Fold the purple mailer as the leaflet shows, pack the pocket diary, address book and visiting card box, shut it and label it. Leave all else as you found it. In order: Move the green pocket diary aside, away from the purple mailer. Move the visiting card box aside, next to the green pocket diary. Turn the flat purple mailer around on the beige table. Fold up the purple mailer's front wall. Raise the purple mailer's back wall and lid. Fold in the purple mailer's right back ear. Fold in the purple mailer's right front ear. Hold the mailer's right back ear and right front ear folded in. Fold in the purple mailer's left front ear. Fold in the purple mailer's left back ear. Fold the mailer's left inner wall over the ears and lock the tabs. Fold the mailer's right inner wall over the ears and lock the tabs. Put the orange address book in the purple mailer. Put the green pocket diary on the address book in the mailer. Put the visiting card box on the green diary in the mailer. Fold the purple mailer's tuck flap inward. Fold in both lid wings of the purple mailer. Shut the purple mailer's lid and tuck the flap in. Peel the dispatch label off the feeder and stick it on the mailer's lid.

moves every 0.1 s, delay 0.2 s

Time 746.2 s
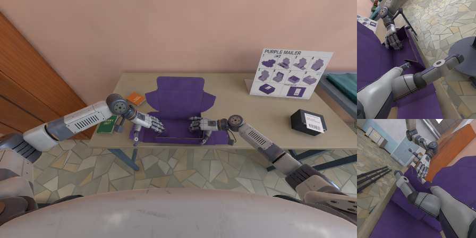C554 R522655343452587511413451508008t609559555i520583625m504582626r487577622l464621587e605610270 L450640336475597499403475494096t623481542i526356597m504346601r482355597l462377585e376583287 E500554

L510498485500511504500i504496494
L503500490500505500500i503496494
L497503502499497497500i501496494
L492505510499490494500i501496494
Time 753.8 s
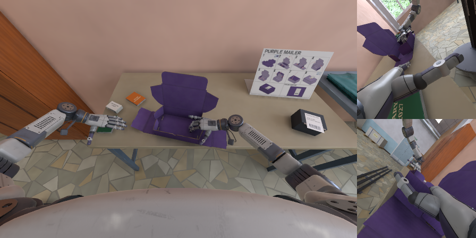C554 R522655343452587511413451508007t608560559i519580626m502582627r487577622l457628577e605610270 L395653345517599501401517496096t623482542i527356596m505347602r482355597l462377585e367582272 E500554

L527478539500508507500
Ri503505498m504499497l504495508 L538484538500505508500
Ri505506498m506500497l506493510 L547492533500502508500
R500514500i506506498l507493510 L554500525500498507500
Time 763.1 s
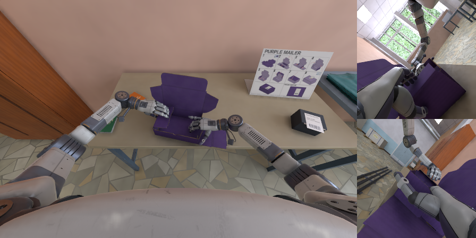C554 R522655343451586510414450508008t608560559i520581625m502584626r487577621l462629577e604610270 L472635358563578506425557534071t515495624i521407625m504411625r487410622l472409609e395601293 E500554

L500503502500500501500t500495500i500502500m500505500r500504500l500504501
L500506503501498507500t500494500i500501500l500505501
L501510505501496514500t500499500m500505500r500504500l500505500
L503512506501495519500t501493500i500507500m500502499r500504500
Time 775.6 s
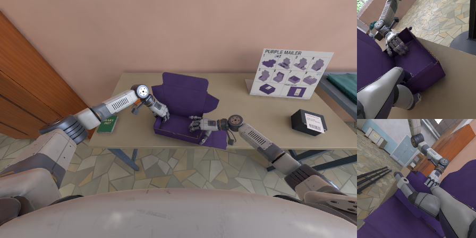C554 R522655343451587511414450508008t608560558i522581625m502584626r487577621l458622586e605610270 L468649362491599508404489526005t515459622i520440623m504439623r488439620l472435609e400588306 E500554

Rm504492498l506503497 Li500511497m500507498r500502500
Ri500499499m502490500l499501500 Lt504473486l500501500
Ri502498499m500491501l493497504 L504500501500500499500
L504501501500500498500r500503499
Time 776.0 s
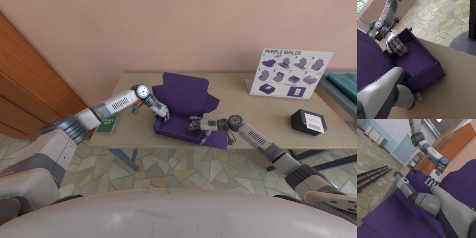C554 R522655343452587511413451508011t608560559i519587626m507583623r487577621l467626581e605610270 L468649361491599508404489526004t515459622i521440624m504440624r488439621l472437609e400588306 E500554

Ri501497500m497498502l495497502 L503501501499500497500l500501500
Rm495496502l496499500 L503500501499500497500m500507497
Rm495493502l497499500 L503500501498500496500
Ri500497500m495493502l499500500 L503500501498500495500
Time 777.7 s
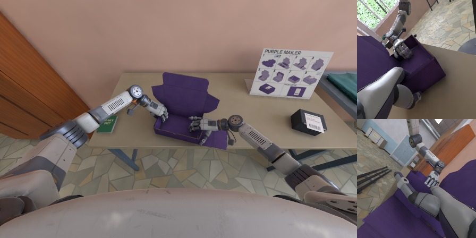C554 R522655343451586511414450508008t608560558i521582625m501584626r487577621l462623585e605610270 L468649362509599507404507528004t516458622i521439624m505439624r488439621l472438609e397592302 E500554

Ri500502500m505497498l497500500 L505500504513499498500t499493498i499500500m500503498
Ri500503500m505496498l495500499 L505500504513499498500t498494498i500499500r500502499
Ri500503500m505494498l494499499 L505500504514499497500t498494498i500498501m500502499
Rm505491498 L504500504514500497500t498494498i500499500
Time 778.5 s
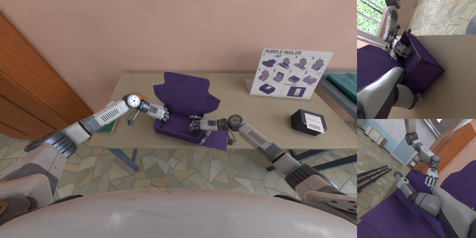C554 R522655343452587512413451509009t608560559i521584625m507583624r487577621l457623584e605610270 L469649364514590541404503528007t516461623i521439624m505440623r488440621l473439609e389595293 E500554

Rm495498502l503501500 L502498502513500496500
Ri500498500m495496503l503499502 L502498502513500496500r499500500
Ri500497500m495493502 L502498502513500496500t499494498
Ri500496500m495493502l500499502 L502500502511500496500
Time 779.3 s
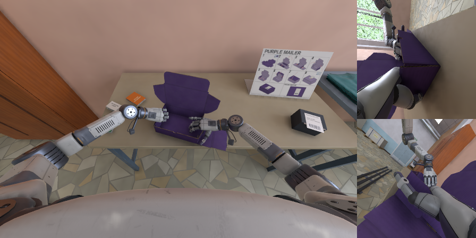C554 R522655343451587511414450508008t608560559i521582625m501584626r487577621l460622586e605610270 L470647367521574564404502529008t516462624i521439624m505440624r488440621l473438609e385598285 E500554

Ri500503500m506497498l502501498 L500523501t500491497m500499500
Ri500503500l503501499 L499520501r500501500
Rm505492498 L499512501
Rm503488498l502498503 L500504501503502499500
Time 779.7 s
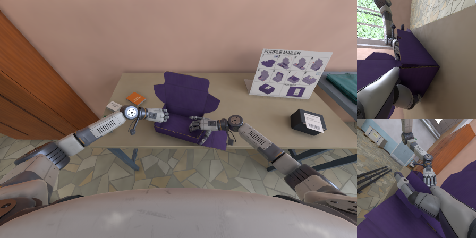C554 R522655344452587511413451508010t608560559i521585625m505586625r487577621l461623584e604611271 L470648367520575563404502527008t513463624i521439624m505440624r487439622l473438609e385599286 E500554

Ri500498500m501487498l500497505 L500503501r500501500
L500503501
hold
R501512499497500498500
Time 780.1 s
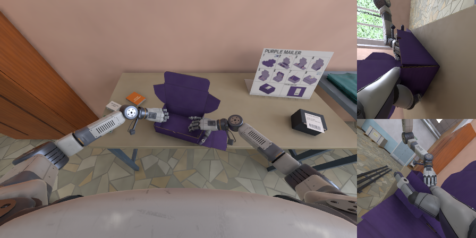C554 R522655343452587511413451508009t608560558i521584625m507583623r487577621l462622587e605610270 L470648366520574564404502528008t515463624i521439624m505439624r487440622l473438609e385598285 E500554

Lr500501500
Rt502497499i500504501m501514501r501515500l499502497
Rt502494498i500515499m501515501l499503496 Lr500502499
Rt504493497i501515499r500515500l498504495
Rt512474488i502515497m502515499r498515498
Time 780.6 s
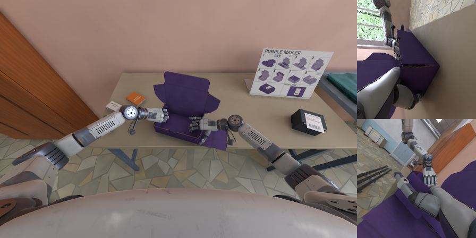C554 R522655343452587511413451508014t609558558i521587626m507587624r487585622l461622587e605610270 L470647366520573565404502528008t515463624i521439624m505439624r487440622l473438609e385599285 E500554

Rt512472487i503515496m502515498r498515497l500499501
Rt509475487i502515495m501515497r498515497l501496505
Rt504482492i501514494m501515496r499515495l502495506 Lr500501500
Ri501513493m501515495r499515494l502497504
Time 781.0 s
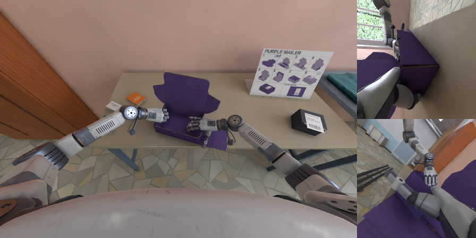C554 R522656343454588512412453508060t621533547i523608622m509608623r486604619l460624584e605610270 L470648366520573565404502528008t515463624i521439624m505439624r487440621l473438609e385599285 E500554

Ri501512493m501515494r499514493l502497504
Rt500498500i501512492m500515493r499514492l502497504
Ri501511492m500514492r499513492l500498502
Ri501510492m500511494r499510494l499501499
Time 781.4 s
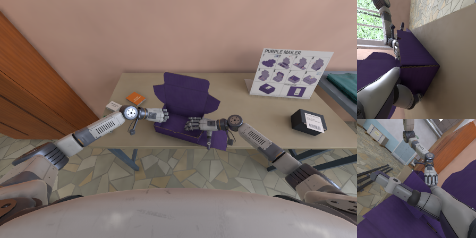C554 R522656343454588512412453508091t623519541i525625614m510627617r485623612l462621589e605610270 L470647366520573565404502528008t515463624i521439624m505439624r487440622l473438609e385599285 E500554

Ri501509491m501508495r499507496l497504495
R500508499i501508492m500506497r499505497l496506492
R500498499i501507493m500505498r499505497l496505493
R501486499m500504498r500505497l498503496
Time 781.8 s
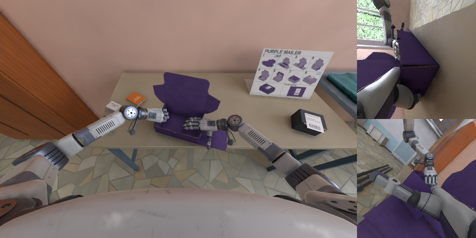C554 R522656343454588512412453508096t623519541i526637603m511641609r483636605l461622587e605610270 L470648366520573565404502528008t515463624i521439624m505439624r487440622l473438609e385599284 E500554

R503471499497502500500m500504497r500505496l500502497
R506461499498504500500m499504498r500505496l502499502e520480499
R512466495497507498500i500500499m496503499
R517475491497510497500m495502500 Lm500501500
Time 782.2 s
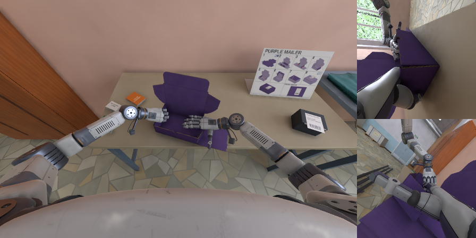C554 R523648342454588510412454510096t623519541i527643598m511647606r483642600l459625582e610605269 L470647366521573565404502528008t515462624i521439624m505439624r487440622l473438609e385598284 E500554

R522483489496512496500m496502499r500501499
R524486488497512496500m498503498r500501498
R528488487497512495500m499503497 L500509500
R532490486497511494500m499502498r500502497 L500513500
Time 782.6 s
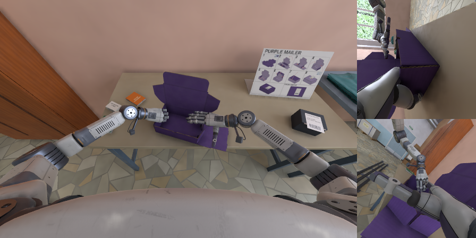C554 R530639339460591512412458524096t623519541i527643597m506650604r482646597l460624584e620596263 L470648366521573565404502529008t515462624i521439624m505439624r487440622l473438609e385599284 E500554

R537494485497508494500r499504495 L500517499
R540498485497504494500 L500521499
R542501486498501495500
R543502487498500495500r500500499
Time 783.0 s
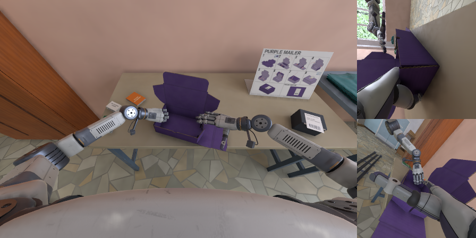C554 R544635333469594514414466537096t623519541i527643597m505653602r482646596l460624584e630582256 L470648367521574564404502528008t515462624i521439624m505440624r487440622l473438609e385599285 E500554

R543503488497500495500r500499501 L500515500
R543502489497500495500r500498503 L500510500
R543503489497499496500r500498503 L500505500
R542504489498499496500 L500502500
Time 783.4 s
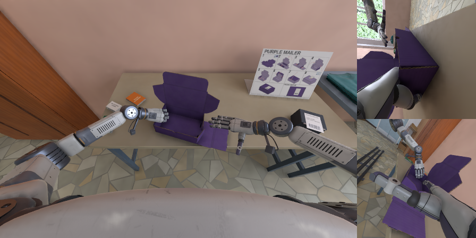C554 R561635327475596512412473539096t623519541i527643597m505653602r482647595l460624584e635567249 L470649367520575563404502528007t513462623i521439624m505440624r487440622l473438609e385599285 E500554

R536504490498500497500r500499500 L500502500
R529503492 Lr501502499
R516501495499500499500r500500499 Lt501493498
R507501498
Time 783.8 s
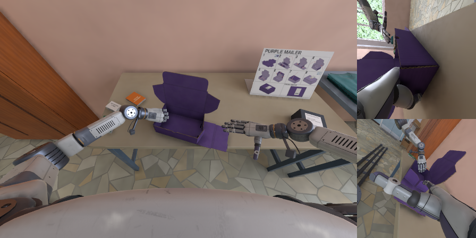C554 R577636322480598509411478539096t623519541i527643597m505653602r482645598l460624584e637553246 L470648366521574564404502529007t515461623i521439624m505439624r487440622l473438609e385599284 E500554

Rr500500501
L500503499t500493498r500502499
hold
Lm500502500
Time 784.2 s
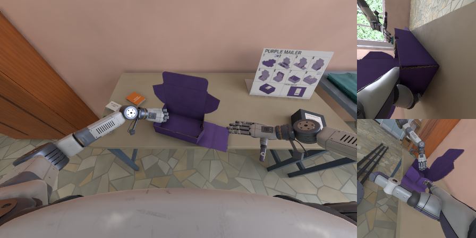C554 R580637321480598509410479539096t623519541i527643597m505653602r482645597l460624584e637552246 L470648366521574564404502529007t515461624i521439624m505439624r488440622l473438609e385599284 E500554

R499500500
R499500498 Lr500502500
Li500501500
R499501499
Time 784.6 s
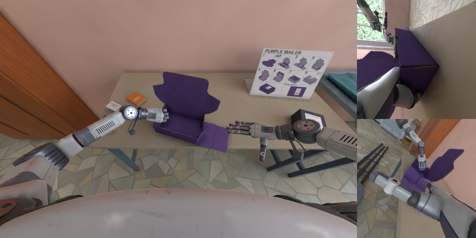C554 R580637320480598509410479539096t623519541i527643597m505653602r482645598l460624584e637551246 L470648366521573565404502529007t515461624i521439624m505440625r488440622l473438609e385599284 E500554

Lr500503499
Lt499492497
Lm500502499
R498499504499500498500r500500499l500501498 L499502499501499499500t500487495i500503499m500504498
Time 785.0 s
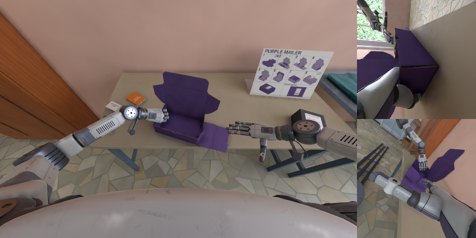C554 R579637320480598508410479539096t623519541i527643597m505653602r482645598l460624584e637551246 L470648366521573565404502529007t515461624i521440624m505440625r487440622l473438609e385599284 E500554

R494498509498499495500 L498501497501498499500t501483493i500505498m500505498r500504499
R490497516496498492500 L497501494501496499500
R488497521495498489500 L496501491500493500500e491496492
R488497521496499489500 L496501489500492500500r501505498
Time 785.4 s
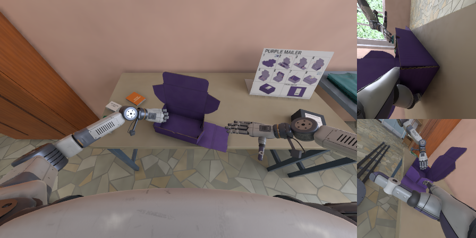C554 R578636323486599505409485538096t623519541i527643597m505653602r482645597l460623585e637559246 L470648365519573565403502526005t514461623i521441624m504440624r487440622l473438609e384599282 E500554

R490498519496499490500r500500501l499502498 L496501489501492499500
R493498513497499493500 L496501489501492499500
R497499507499500496500l499502497 L496501489501492499500i500503499
Rl500500499 L496501489500492499500
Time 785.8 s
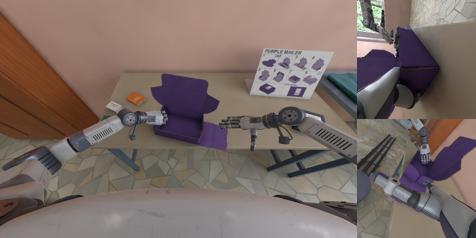C554 R574635330498600500407499537096t623519541i527643597m505653602r482645597l460625583e633573252 L468648361512573567401502515005t514461623i521441623m504440624r487439622l473438609e381598278 E500554

Rr500500499l500499501 L497501489500491499500
Rl501498503 L496501490501491500500
Rr500500499 L496501490501492500500
L496500491501492500500
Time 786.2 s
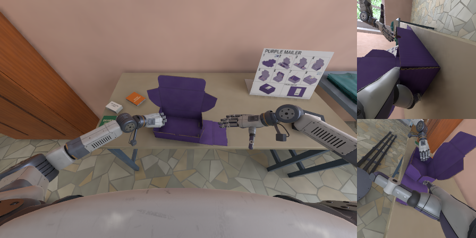C554 R574635330500600500407500537096t623519541i527643597m505653602r482645597l460624583e633574253 L466648357504574568400502504005t514461623i521441623m504440624r487439622l473438609e380602273 E500554

Rl500500499 L497500491501492499500m500505498
Rr500500501 L497500494501494499500
Rl499500500 L498501497
Rl500500501
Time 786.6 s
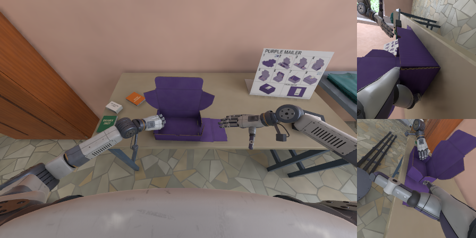C554 R574635330500600500407500537096t623519541i527643597m505653602r482645597l460623584e633574253 L464648353498573568400502494005t514461623i521441623m504440624r487439622l473438609e381605267 E500554

hold
Rl500500499
R498500499i500500501r500500499l500501498 L500501500t501484494i499502500r500504498
R494500496499502497500 L500506500t500486495
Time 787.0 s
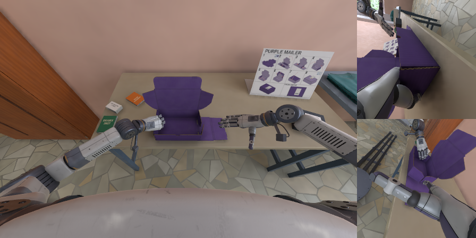C554 R574635330500600500407500537096t623519541i527643597m505653602r482645598l460623585e633574252 L464648353497574568400502493005t514461623i521441623m504440624r487440622l473438609e381605266 E500554

R487502493497505495500i500501500l500501498 L500510500t500487495i500501500m500504498
R479505489496508492500r501500500 L499510500t500488496r501503499
R472511487496510492500i500501498r500499501 L499510500t501488496
R466518488497511493500i500502498l499501498 Li500499500
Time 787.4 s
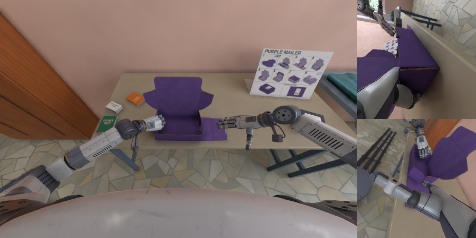C554 R570636328506600497410506542096t623519541i527644597m505653602r482645597l461622587e632575254 L464649354498574568400503493006t513461624i521441624m504440624r487439622l473438609e381606267 E500554

R462524491498511496500 Lt503488496i500501500m500502500r500502499
R465520500499504499500i500499501r500500501l500501498
R471511510500497500500i500499501l500502498
R480503518500490500500r500501500l500502498 Lr500501500
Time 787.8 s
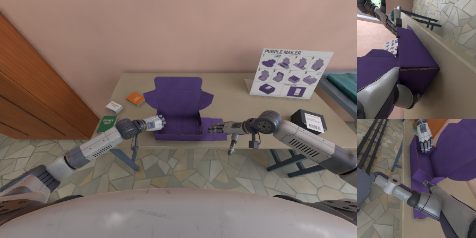C554 R556644324511599493416514553096t623519541i527645595m505653602r482644598l460620588e628586258 L464649354497574567400503493006t513461624i521441624m504440625r487439621l473438609e381606267 E500554

R485499519500488500500i500499501r500501499
R488498518499487499500r500501498l500501498
R488497516499487498500r500502498l500501498 Lt503489496r500502499
R487496515499487497500r500502498
